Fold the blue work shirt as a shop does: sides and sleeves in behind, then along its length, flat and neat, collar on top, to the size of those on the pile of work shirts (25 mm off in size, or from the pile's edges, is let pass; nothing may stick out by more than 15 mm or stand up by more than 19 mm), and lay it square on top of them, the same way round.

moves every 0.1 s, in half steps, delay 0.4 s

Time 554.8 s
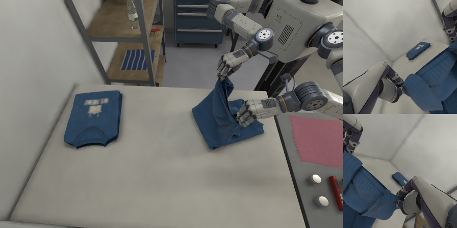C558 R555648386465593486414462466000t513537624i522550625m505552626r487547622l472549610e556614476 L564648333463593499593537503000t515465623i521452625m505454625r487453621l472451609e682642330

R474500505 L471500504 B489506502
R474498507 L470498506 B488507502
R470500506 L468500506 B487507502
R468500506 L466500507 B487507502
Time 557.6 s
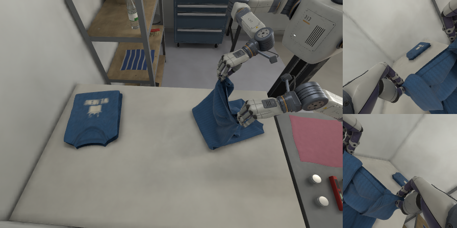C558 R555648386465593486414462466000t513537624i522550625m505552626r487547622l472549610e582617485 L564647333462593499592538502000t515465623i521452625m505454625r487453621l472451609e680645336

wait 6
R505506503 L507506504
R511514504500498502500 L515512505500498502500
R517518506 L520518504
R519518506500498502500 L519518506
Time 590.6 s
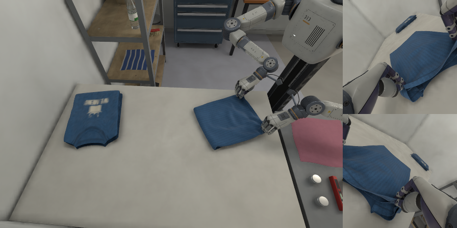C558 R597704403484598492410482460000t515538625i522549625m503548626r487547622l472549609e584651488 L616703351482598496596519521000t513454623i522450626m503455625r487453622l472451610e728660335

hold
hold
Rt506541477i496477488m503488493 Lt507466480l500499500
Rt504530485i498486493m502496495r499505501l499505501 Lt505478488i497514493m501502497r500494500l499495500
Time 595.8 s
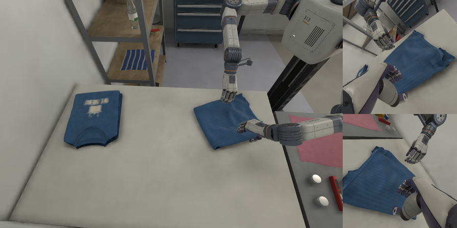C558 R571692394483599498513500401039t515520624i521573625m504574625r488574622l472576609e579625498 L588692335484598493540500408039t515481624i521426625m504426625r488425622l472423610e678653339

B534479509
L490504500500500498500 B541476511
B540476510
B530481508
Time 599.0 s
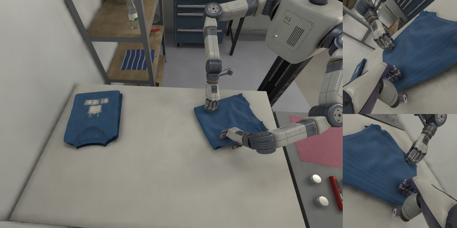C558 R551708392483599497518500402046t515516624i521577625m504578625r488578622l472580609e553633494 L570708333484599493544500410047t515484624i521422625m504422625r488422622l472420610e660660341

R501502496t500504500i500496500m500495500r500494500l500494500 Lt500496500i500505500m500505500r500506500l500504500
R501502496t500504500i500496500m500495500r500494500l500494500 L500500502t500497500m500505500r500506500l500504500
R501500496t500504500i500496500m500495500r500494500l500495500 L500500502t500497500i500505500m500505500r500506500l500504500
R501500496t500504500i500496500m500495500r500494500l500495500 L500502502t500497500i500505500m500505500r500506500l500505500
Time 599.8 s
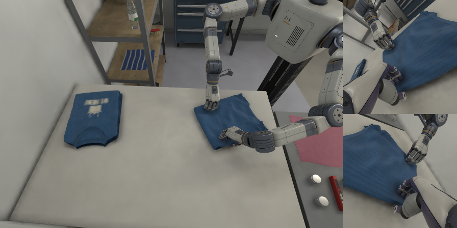C558 R551708391483599497518500402028t515526624i521570625m504568625r488565622l472568609e553633493 L570708334484599493544500410029t515476624i521430625m504433625r488434622l472429610e660660342

R500500500t500505500i500496500m500495500r500494500l501495500 Lt500496500i500507500m500506500r500506500l500506500
Rt500505500i500495500m500494500l501495500 Lt500496500i500508499m500506499r500506499l500506500
Rt500505500i500495500m500494500r500495500l500495500 Lt500495500i500508499m500506499r500506499l500506500
Rt500506500i500494500m500494500r500494500l500495500 Lt500495500i500508499m500505500r500506500l500506500
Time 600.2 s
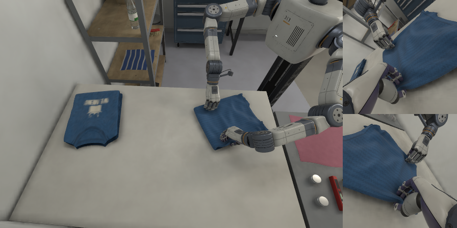C558 R552708390483599497518500402016t515532625i521565625m504561626r488557621l472560609e553633492 L570708334484599493544500410018t515471624i521436626m504440626r488442622l473437610e660660342

Rt500506500i500494500m500493499l500495500 Lt500495500i500507499m500505500l500506500
Rt500507499i500493499m500492498l500495500 Lt500494500i500507500m500506500r500503500l500506499
Rt500509499i500492499m500492498 Lt500493499i500507499m500507499
Rt500507499i500492499m500497499 Lt500491499i500508498
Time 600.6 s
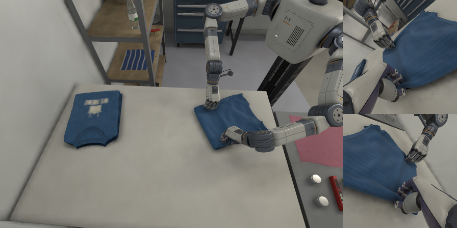C558 R552708390483599497518500402007t515536625i521561626m504556627r487550622l472554609e553633492 L570708334484599493544500410007t515467625i521443626m504446626r488450622l472445610e660660342

Rt500504498 Lt501488497i500508498m500505497
Rt502520493i499488496m501491496 L500502498t503473490i498516494m501510495
R498498500t504535484i498481492m502487494 L500498498t505459479i497524489m501515492
R498494500t506545475i498476488m502484492 L498494498t507456475i498525487m502516491
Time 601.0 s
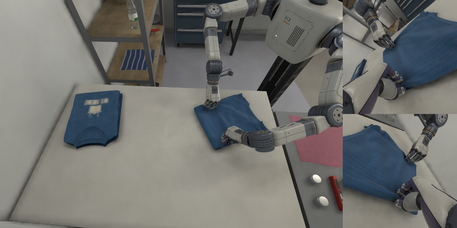C558 R552708390483599497518500402002t514538626i521558627m503553627r487548622l472549609e553633492 L570708334484598493544500410003t514466626i521447626m504448627r488453622l472451609e660660342

R496488499i499476488 L496488497
R494482499 L494482499
R494478499 L494480499t506456476m503517491
R494478499 L495478497
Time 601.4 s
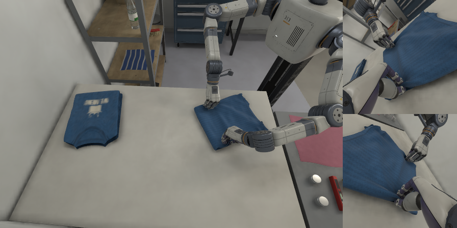C558 R551707390483599497518500402000t514539625i519555626m505553628r487548622l472549609e553633493 L570707334484599493544500410001t515464625i521449626m506448627r488453622l472451609e660660342

R494482499m502483491 L495480497
R496486499500502500500 L494486499i497526487
R498492500 L496492499
L500496500498500500500
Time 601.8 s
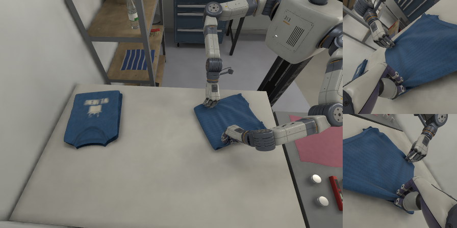C558 R550703390483599497518500402000t515540625i522555626m503553628r487548622l472549609e553631493 L569703334484599493544500410000t514463625i521448626m502448627r488453622l472451609e659658341

hold
hold
R498500500
R498496498 L498498500
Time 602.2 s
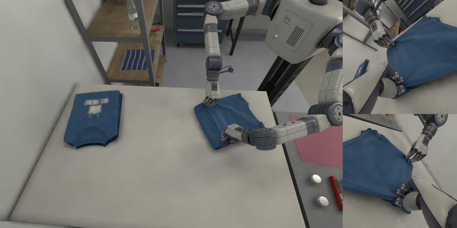C558 R550701390483599497517500401000t515541625i522556626m502553627r487548622l472549609e553630493 L568701334484598492544500410000t514463625i522448626m502449627r488453622l472451609e658657341

R496492497 L496494499
R495490495 L492490498
R493490494 L490488498500498500500
R491490492 L491490496
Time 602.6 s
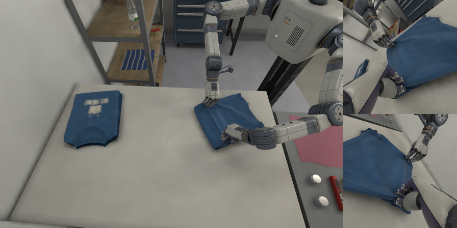C558 R550701390483599497517500401000t516541625i522556626m502553627r487548622l472549609e553630493 L568701334485598492544500410000t514463625i522448626m502449627r488453622l472451609e658657341

R489492492t505542476 L489492496502500500500
R487496491 L487496495
R485500493 L484498497500500500500
R485502495 L484502497
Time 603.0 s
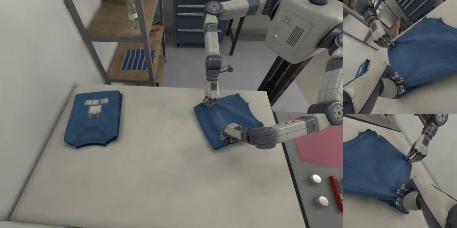C558 R548699388483599497517500401000t516541625i522556626m502552627r487548622l472549609e553630492 L566699333485598492545500410000t514463625i522448626m502449627r488453622l472451609e657656341

R489504496 L487504495
R491504496500500502500e501498494 L489504496
R493504496e501498494 L493504496
R495500497e501502496
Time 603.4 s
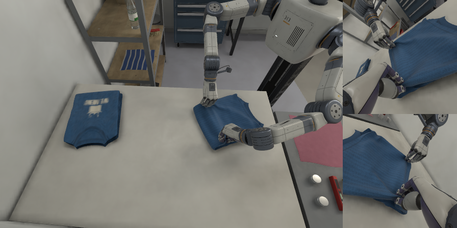C558 R546698387483599497517500401000t516542625i522557627m502552627r488548622l472549609e554630491 L563698332485599493544500410000t514463625i522449626m502449627r488453622l472451609e653655343

Re500500498 L498500500
R500500500
L500500500
hold
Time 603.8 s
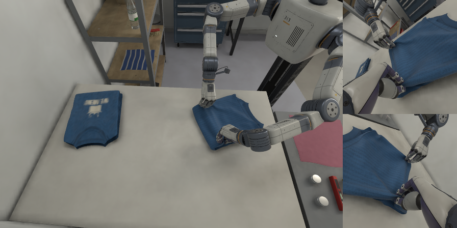C558 R544699386482598497517500401000t516542625i522557627m502552627r488548622l472549609e554631490 L561699332485599493544500410000t514463625i522449626m502449627r488453622l472451609e650654344

hold
R500504500 L500504500
R500508500 L500508500
R498512500 L498512500
R498514500 L498514500
R498518500 L498518500
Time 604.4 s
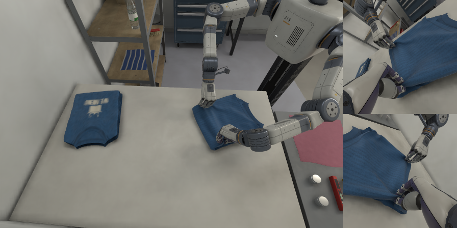C558 R544699386482598497517500401000t516542625i522557627m502552627r488548622l472549609e554631489 L561699332485599493544500410000t514463625i522449626m502449627r488453622l472451609e650654344

R498520500 L500520498
R500520500 L500520498
R500516500 L498516500
R498512500 L498512500
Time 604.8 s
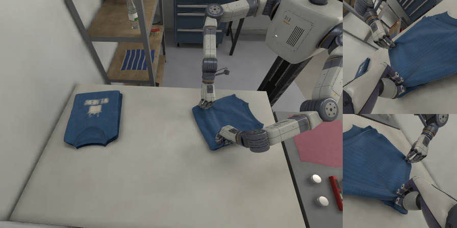C558 R543702386482598497517500401000t516542625i522557627m502552627r488548622l472549609e554633489 L561702332485599493544500410000t514463625i522449626m502449627r488453622l472451609e649655345

R498510500 L500510500
hold
hold
hold
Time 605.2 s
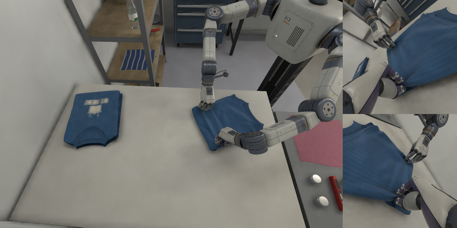C558 R543705386482598497517500401000t516542625i522557627m502552627r488548622l472549609e555635489 L561705332485599493544500410000t514463625i522449626m502449627r488453622l472451609e648656346

Rt504541477m503485492 Li497525487m503516491
R500500500t502527486i498486493m502495495r499507501l498507501 Lt504470486i498513494m502506495r499493501l498493502
R500498500t500497498i499507499m501510498r499517501l498518502 L498498500t501499498i500490501m501490498r499484501l498482502
R500496500t498476500i499516500m501522499r499526501l500525501 L500496500t500518499i500479500m500475500r500475500l500475501
R500494500t499471500i500520499m501519499r500522499l502523499 L500494500t501524500i500476499m501479500r500477499l502478499
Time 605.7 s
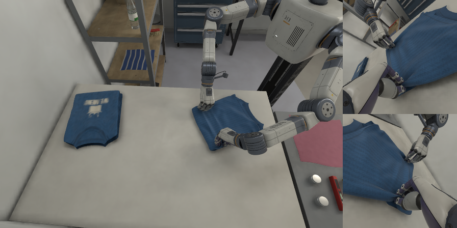C558 R543706386482598497517500401000t516542625i522557627m502552627r488548622l472549609e555636488 L561706332485599493544500410000t514463625i522449626m502449627r488453622l472451609e648656346

R500494500t499476500m501516499r501513498 L500492500t500521500i500482498m501485499r501485499
R500492500t500491499i500506499r501506499 L500490500t500508500i500492499l501494499
R500488500t500498500m500503500 L500488500i500498500m500498499
R500482500 L500484500
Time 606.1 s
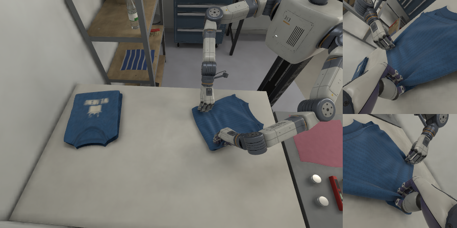C558 R543706386482598497517500401011t516537624i521564626m504563626r486564623l470566611e555635488 L561706332485599493544500410012t515465624i521439627m504437626r487437623l470434611e648656346

R500480500 L500482500i500501500e504486493
R498486500t500501500 L500486500
hold
hold
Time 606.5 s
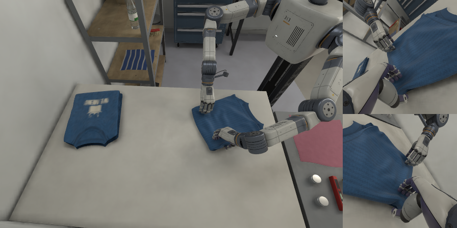C558 R543704386482598497517500401048t515515624i521578625m504578625r487578622l472580609e554634489 L561703332485599492544500410048t515485624i521422625m504422625r488422622l472420610e649655346

R500502500
hold
hold
R502492500t500495500i500505500m500505500r500505500l501505500 L502492500500498500500t500505500i500495500m500495500r500495500l501495500
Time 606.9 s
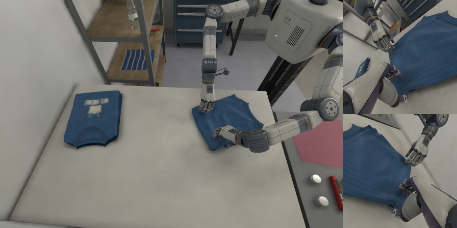C558 R543701386482598497517500401047t515516624i521578625m504578625r487578622l472580609e554633489 L561701332484599492544500410047t515485624i521422625m504422625r488422622l472420610e649653345

R502482500500504498500e498482498 L502482500500496500500
R504474501500506498500l500504500 L504476501500494498500r500496500l500496500
R508472502500506498500 L505472503500494498500
R507472504500508498500 L507472504500494498500
R507472504500510498500 L510474502502490498500
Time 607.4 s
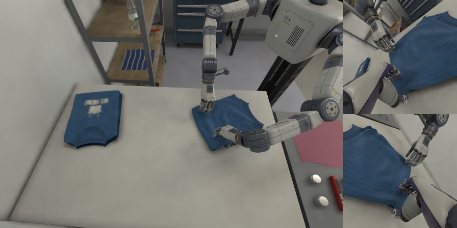C558 R543700386483598497517500401052t515514624i521581625m504580625r487581622l472583610e554633489 L561700331485599492545500411052t515487625i521420625m504420625r488419622l472417610e649653344

R513476505499516496500 L513476505502484498500
R517482506499522496500 L518482504502478498500
R521484508499528494500 L522484504505472497500
R526484511499532494500e501466506 L527484506507468495500
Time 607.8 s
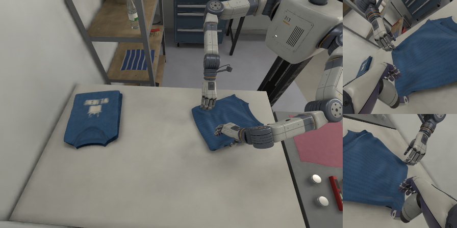C558 R545693386484599498510500400056t515511624i521583625m504583625r487583622l472586610e554627490 L563694332487599492551500414057t515489624i521418625m504418625r488417622l472415610e653652342

R533486517499534494500e501466504 L535486507507466495500
R537486520497536493500e500474508 L539486508505464497500
R540488522498536491500 L545488509505464497500
R544490523498534491500 L549490510507466495500
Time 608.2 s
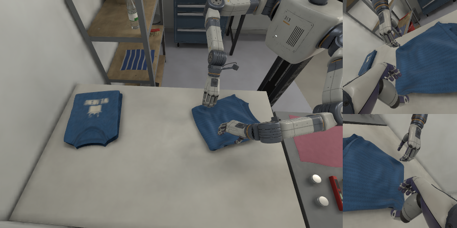C558 R549690388488599500493499400056t515511624i521583625m504583625r487583622l472586610e554623492 L567690333490599492565501424057t515489624i521418625m504418625r488417622l472415610e660653339

R544492523499532494500 L549492508507468495500
R544494523499530494500 L549496508507470497500
R542496523499528494500 L547496510505474497500
R538498522499524496500e500496498 L543496509505478497500
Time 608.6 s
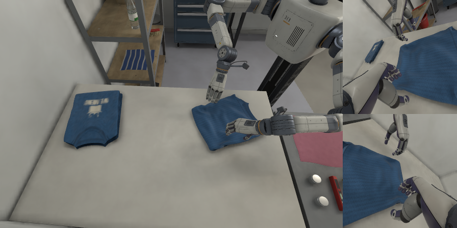C558 R557687392493600501468498405056t515511624i521583625m504583625r487583622l472586610e554617494 L576687335494600494582501443057t515489624i521418625m504418625r488417622l472415610e673654335

R535498519499520496500e504492493 L537498508505480497500
R531498517499516496500 L534500505503482496500
R527500516501514496500 L532500504502486498500e537486497
R522500513500512498500 L528500504502488498500e533484499
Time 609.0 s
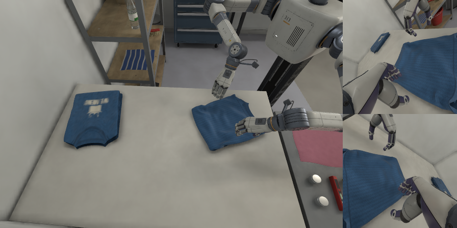C558 R568686398497600500446499416056t515511624i521583625m504583625r487583622l472586610e553616494 L587686337498600498593501464057t515489624i521418625m504418625r488417622l472415610e690652332

R515502507500508498500 Le518492500
L504500501
R500500500
hold
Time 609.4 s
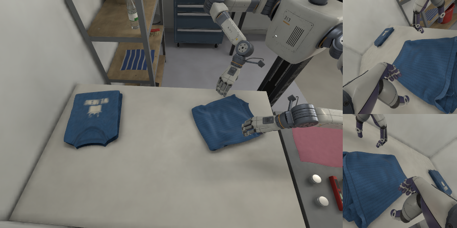C558 R574686401500600500437499422056t515511624i521583625m504583625r487583622l472586610e554615494 L594686338500600500597500475057t515489624i521418625m504418625r488417622l472415610e698650332

Li500499500
Lt516494501i501489499m500495501r500499500
Lt543470493i502471495m500480502r499489500l499497499
Lt553447477i504452481m500456496r498468496l496488496
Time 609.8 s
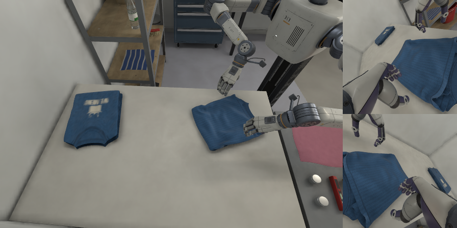C558 R574686402500600500436500423056t515511624i521583625m504583625r487583622l472586610e554616493 L595686338500600500597500476057t515489624i521418625m504418625r488417622l472415610e698649332

Lt535432460i505455475m500443481r496450484l491473486
Lt499435456i503476484m500455476r496458481l491472482
Lt484458470i501491492r498479486l493478482
Lt491484488i501495494m500495496r499491491l497493493
